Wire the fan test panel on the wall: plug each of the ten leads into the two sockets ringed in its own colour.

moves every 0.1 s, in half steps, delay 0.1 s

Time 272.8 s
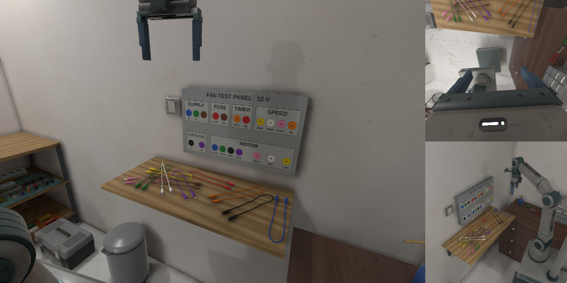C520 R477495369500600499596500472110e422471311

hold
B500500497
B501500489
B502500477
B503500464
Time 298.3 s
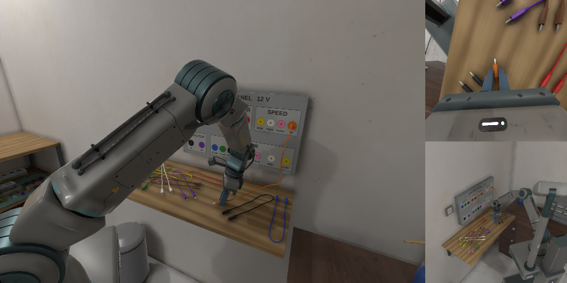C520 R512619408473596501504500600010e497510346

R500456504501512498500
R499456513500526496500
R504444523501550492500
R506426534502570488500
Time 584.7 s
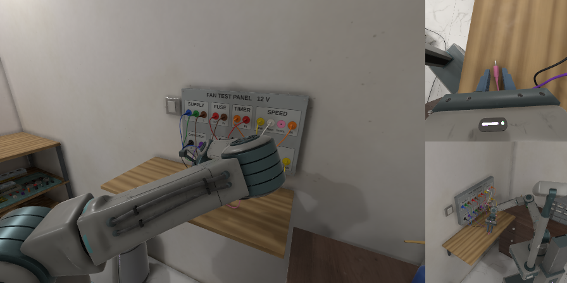C520 R473619419451587510521500598026e520540332

R500512500
R500504500
hold
R500502500500500500474
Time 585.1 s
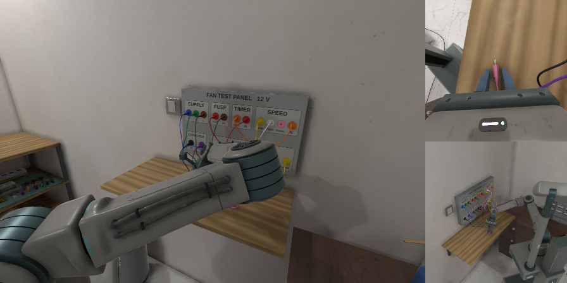C520 R473621419451587510521500598026e520543332

hold
hold
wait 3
R500492500
R497482497
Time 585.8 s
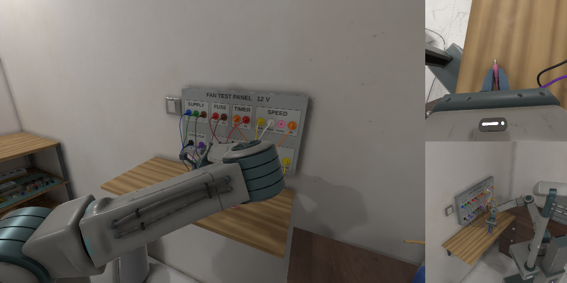C520 R473621419451587510521500598010e520543332

R489466479
R482458459
R483460444498506499500
R491464445497514497500
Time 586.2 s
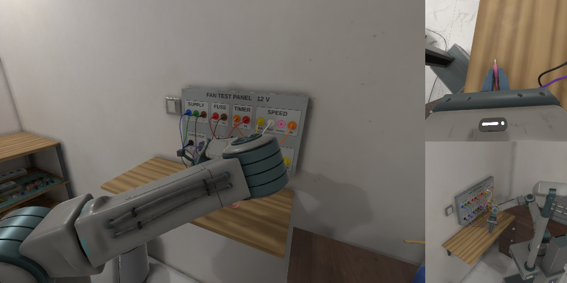C520 R471616415452587511521500598010e520538328

R519460456494528493500
R548448469491542490500
R577432474487554489500e466416438
R592422474490562487500
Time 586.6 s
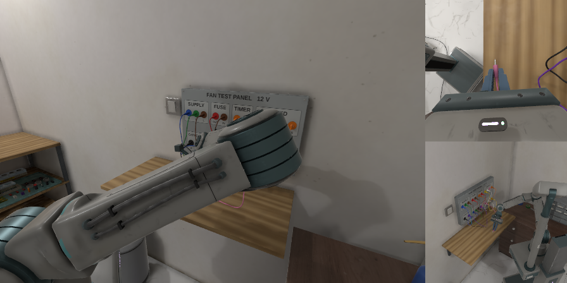C520 R474607406458590516540502592010e517524316

R602414469492566488500
R605412468495568490500
R605410468497568492500
R606410466500568494500
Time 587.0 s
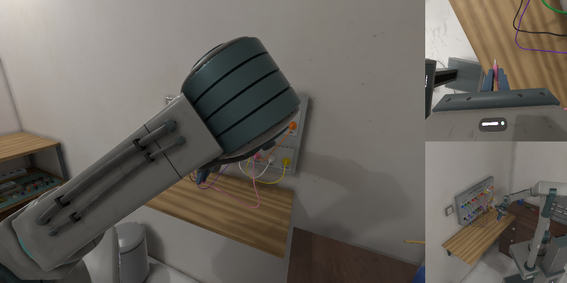C520 R495590399476594526577502564010e505506301

R606410466504568495500
R606410464507568494500e436450460
R606410464510566497500
R606412466513566499500
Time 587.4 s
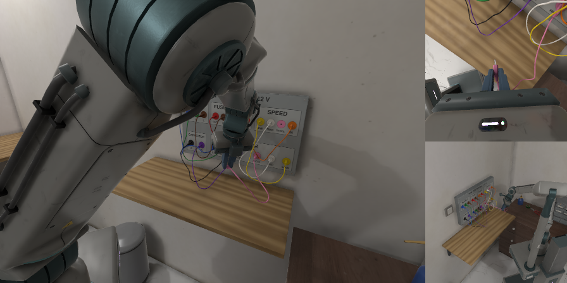C520 R516571392496593535598498519010e491493291

R602418469515564499500
R593426481515560499500
R584442516515548499500
R577462551513534501500
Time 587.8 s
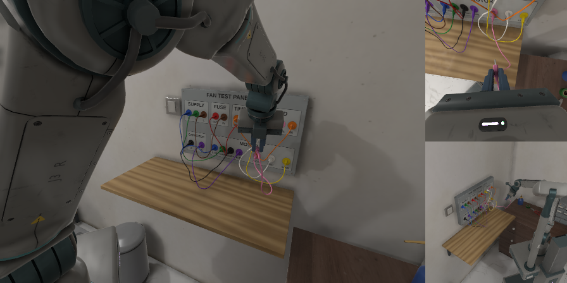C520 R537554386514589542596498473010e481486289

R567484586506518500500
R559496607502508501500e567542586
R554500615e569554598
R552504615e561560603
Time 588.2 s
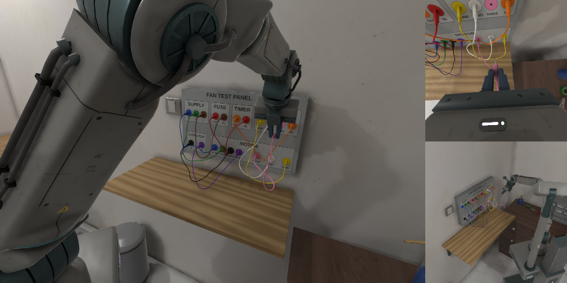C520 R552548401521587545590500457010e490491302

R543504598e545556595
R532504577e530548576
R517502543
R508502518
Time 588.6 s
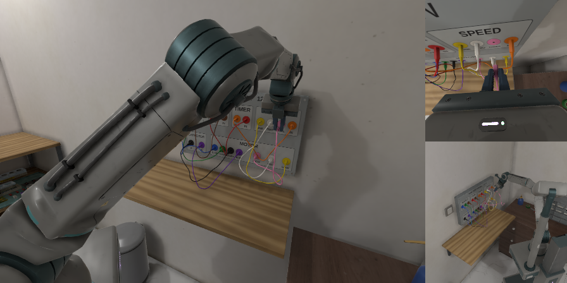C520 R561548421521587545590500457010e500502322

hold
R501500498
hold
R498500499
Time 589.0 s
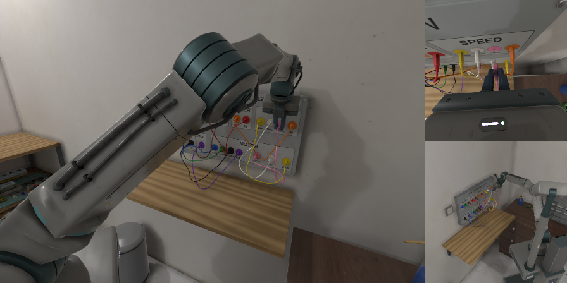C520 R562548423521587545590500457010e501504324

hold
hold
R501498503
R502498505
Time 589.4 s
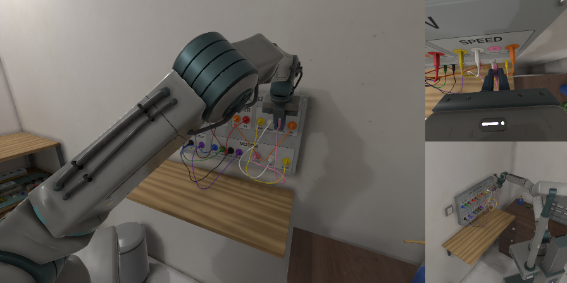C520 R562548423521587545590500457010e501503324

R504498512500502500500
R507498516
R510498519
R510500519
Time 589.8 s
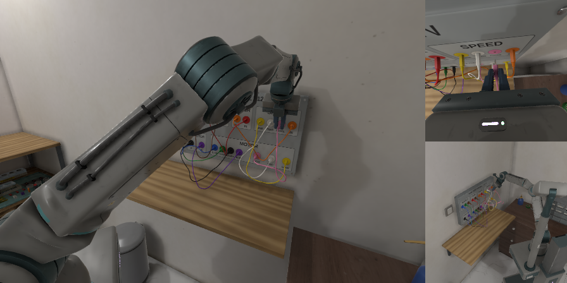C520 R563548425522587545590500456010e502505327

R509500521
R509500521
R509500521
R509502521
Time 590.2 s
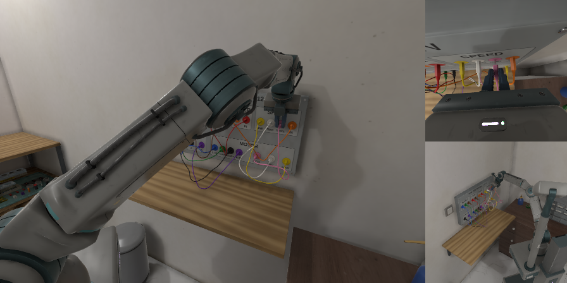C520 R565548429522587545590500456010e503508332

R511502521
R512502524
R512502524
R510504523
